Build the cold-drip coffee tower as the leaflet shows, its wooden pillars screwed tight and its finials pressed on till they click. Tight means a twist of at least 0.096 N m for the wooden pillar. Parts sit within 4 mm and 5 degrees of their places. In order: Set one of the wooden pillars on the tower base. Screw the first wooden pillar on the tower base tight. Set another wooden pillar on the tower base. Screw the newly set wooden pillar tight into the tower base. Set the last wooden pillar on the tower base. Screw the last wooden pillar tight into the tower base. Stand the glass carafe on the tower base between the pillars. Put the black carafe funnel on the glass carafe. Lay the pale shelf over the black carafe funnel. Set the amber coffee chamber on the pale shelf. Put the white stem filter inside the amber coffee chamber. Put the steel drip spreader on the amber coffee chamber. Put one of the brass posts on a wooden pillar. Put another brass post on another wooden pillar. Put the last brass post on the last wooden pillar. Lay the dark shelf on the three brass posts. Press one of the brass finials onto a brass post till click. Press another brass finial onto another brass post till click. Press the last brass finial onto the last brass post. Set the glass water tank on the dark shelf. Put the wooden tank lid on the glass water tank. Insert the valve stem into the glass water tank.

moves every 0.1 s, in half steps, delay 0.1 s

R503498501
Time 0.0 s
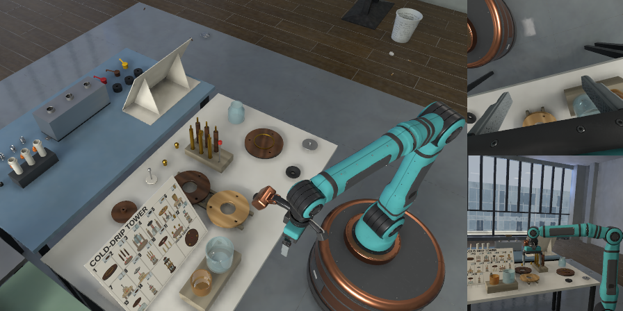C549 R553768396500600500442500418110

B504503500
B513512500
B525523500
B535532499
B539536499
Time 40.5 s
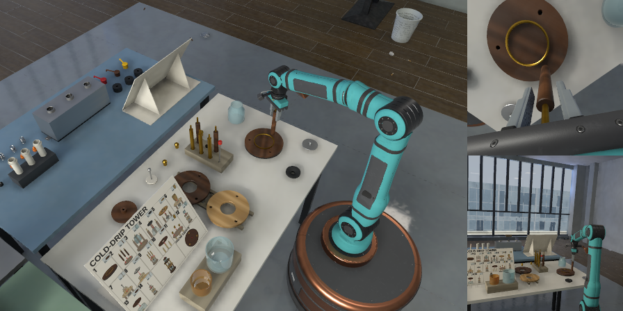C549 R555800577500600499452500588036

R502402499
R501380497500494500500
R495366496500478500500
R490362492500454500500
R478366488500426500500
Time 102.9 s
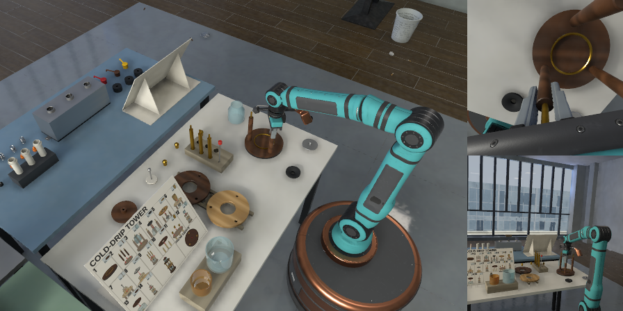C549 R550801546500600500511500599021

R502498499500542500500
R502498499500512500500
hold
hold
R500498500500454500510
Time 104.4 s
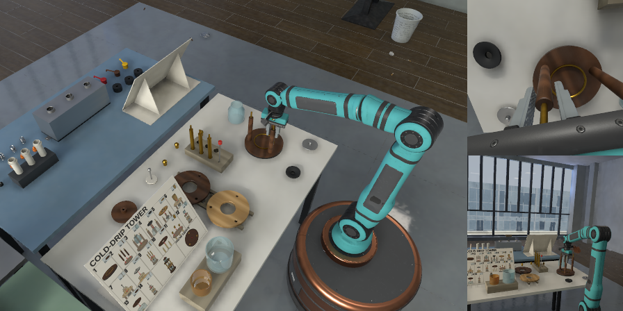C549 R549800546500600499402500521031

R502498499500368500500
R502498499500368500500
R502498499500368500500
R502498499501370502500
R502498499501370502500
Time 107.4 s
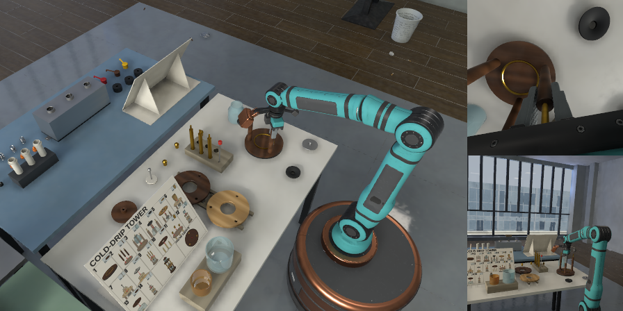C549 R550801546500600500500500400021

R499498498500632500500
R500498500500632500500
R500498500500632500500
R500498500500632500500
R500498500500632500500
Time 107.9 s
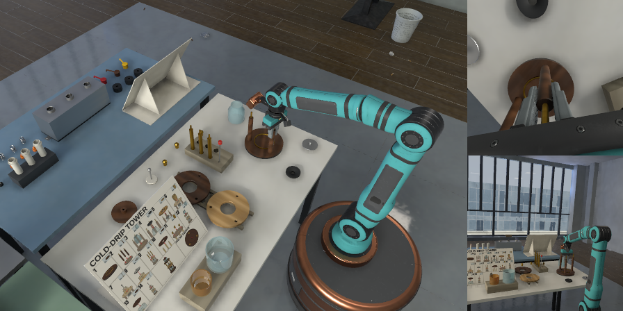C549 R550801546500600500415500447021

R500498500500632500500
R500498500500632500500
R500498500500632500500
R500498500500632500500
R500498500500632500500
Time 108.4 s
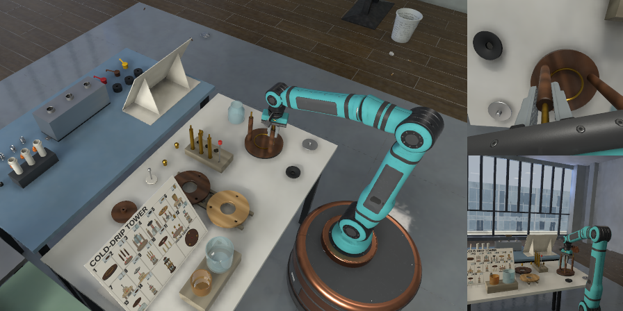C549 R550801546500600500411500545021

R500498500500632500500
R500498500500632500500
R502498499500632500500
R502498499500632500500
R502498499500624500500
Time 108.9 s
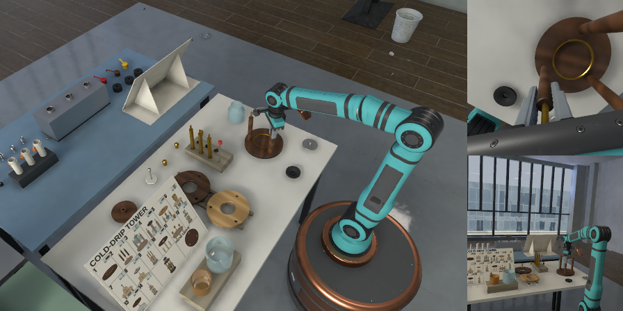C549 R550801546500600500491500600021

R500498500500586500500
hold
R502498499500512500500
hold
hold
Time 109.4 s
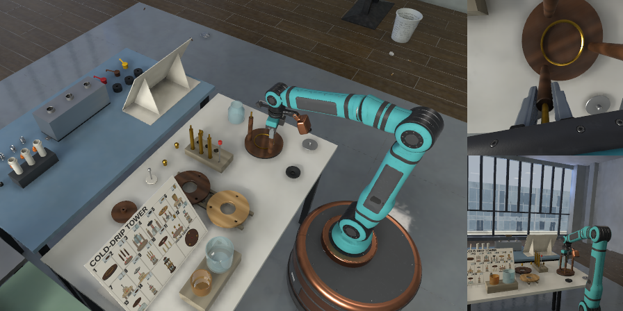C549 R550801546500600500539500592021

R502498499500454500510
R502498499500408500500
R502498499500374500500
R502498499500368500500
R502498499500366500500
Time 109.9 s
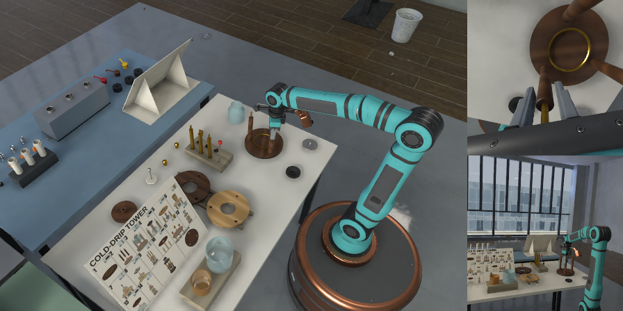C549 R550801546500600500486500599031

R502498499500366500500
R502498499501366502500
R502498499501366502500
R502498499501366502500
R502498499503366501500
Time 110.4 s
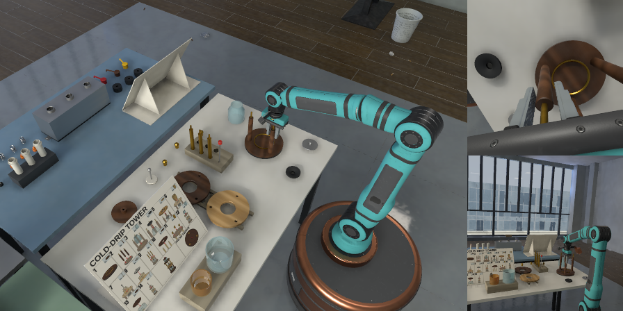C549 R550801546500600499408500539031

R502498499503368501500
R501496497500368500500
R502496499500368500500
R500498500500366500500
R502498499501366502500
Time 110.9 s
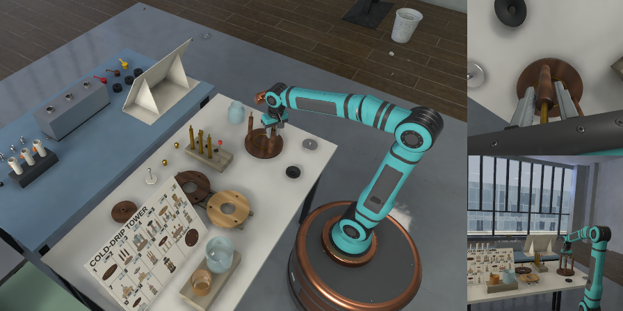C549 R549801546501600500419501442031

R502498499498366501500
R502498499498368501500
R500498500500368500500
R502498499500368500500
R502498499500380500479
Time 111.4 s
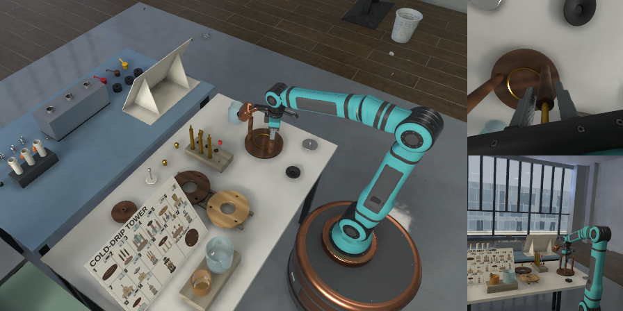C549 R549801546500600501508501400031

R502498499498454501500
R500498500498540501500
R500498500500604500500
R502498499500626500500
R502498499500630500500
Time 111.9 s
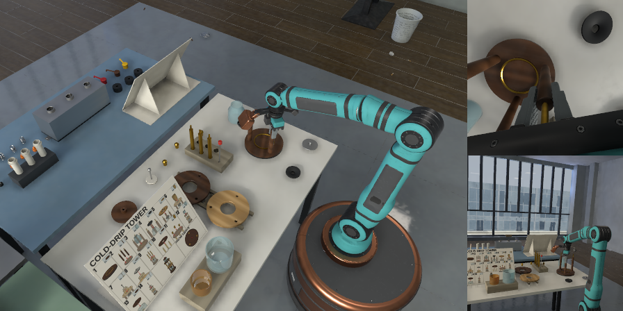C549 R550801546500600500508500400021

R502498499500628500500
R502498499500626500500
R502498499500626500500
R502498499500626500500
R501498497500626500500
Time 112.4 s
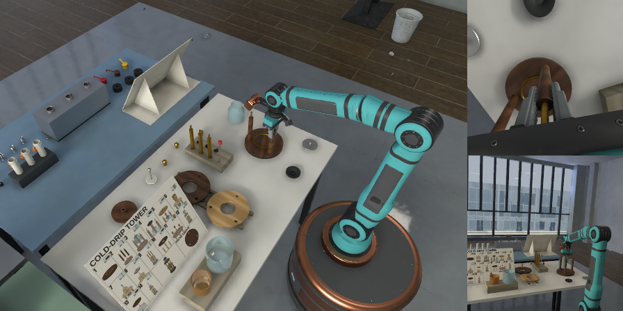C549 R550801546500600500421500439021

R501498497500626500500
R499498498500626500500
R500498500500626500500
R500498500500624500500
R502498499500606500500
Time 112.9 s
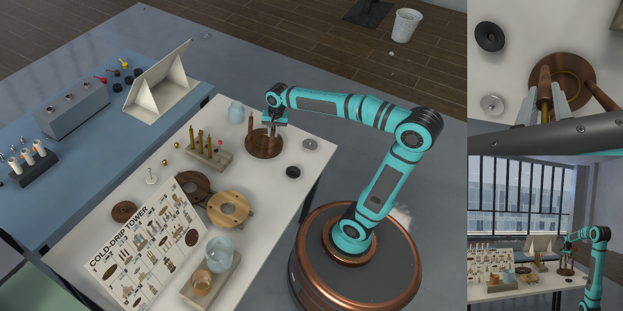C549 R550801546500600500405500531021

R499498498500586500500
R499498498500560500500
R500498500500542500500
R500498500500522500500
hold
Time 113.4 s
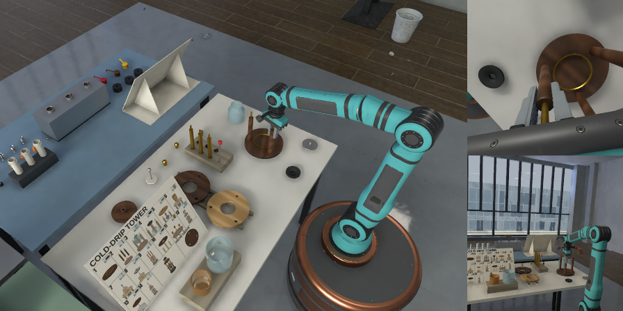C549 R550801546500600500435500576021

hold
hold
R499498498500500500515
hold
hold
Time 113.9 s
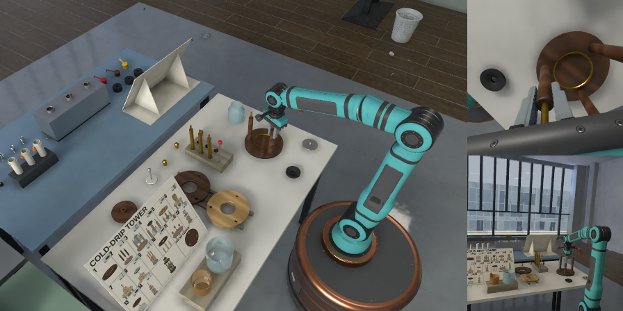C549 R549801546500600500436500577036

R502498499
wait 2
R502472499
R502442499
R502406499
R499388503
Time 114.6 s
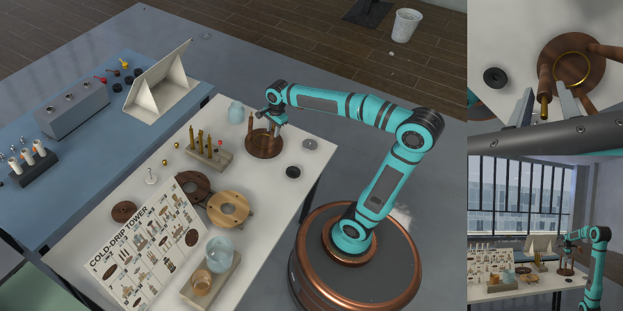C549 R549793546500600500436500577036

R483394528
R465416556500500500540
R444458587500500500540
R435492602500500500540
R430518608500500500519
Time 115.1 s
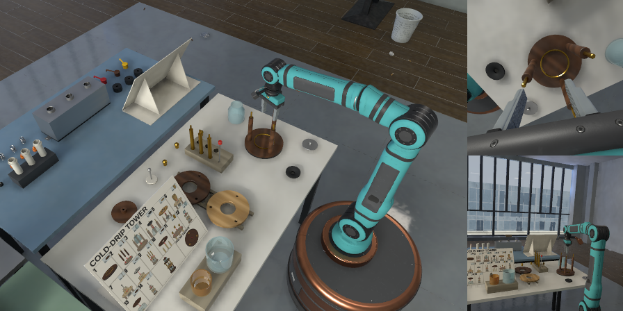C549 R541777559500600500436500577080

R431530610
R431534610
R432534609
R431534607
R431536607
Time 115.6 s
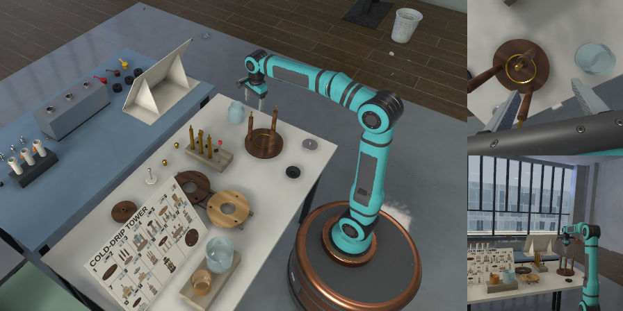C549 R526785583500600499436501577080

R431540607
R434544603
R442552590
R453556574
R470552546
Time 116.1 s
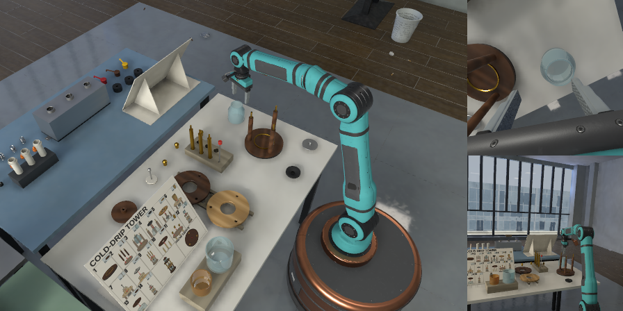C549 R512796605500600499436501577080

R485540524
R494522506
hold
hold
hold
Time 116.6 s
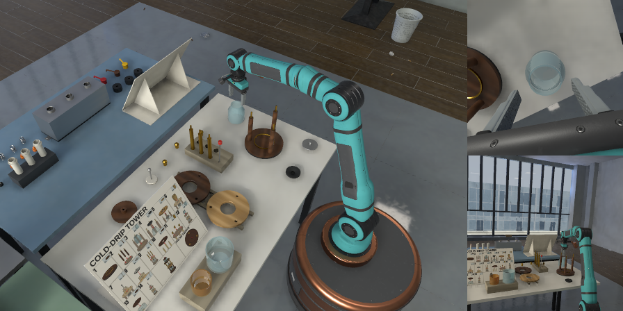C549 R510801608500600500436500577080

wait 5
R501518497
R501538497
R499548498
R499542498
R501530497
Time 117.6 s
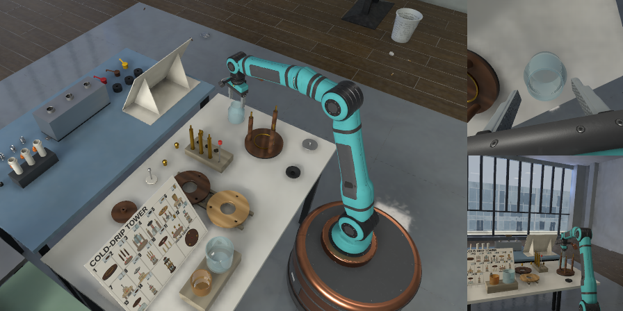C549 R509808608500600500436500577080

R501522497
R501512497
hold
hold
R502498499500500500469
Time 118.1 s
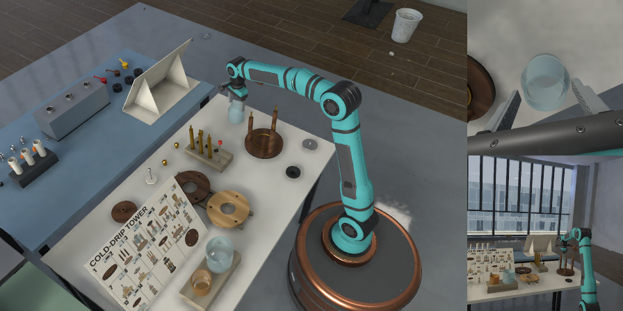C549 R509812608500600500436500577080

hold
hold
hold
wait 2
R501472497
R501444497
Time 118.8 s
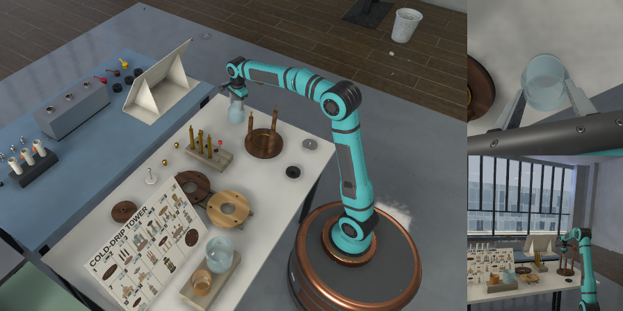C549 R509812608500600499436500577061

R501406497
R501384497
R502370499
R503366498
R510368493
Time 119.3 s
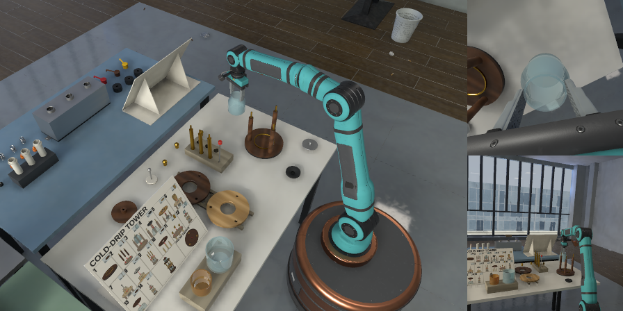C549 R510791608500600500436500577061

R518370488
R541380478
R563394468
R585422454
R599446443
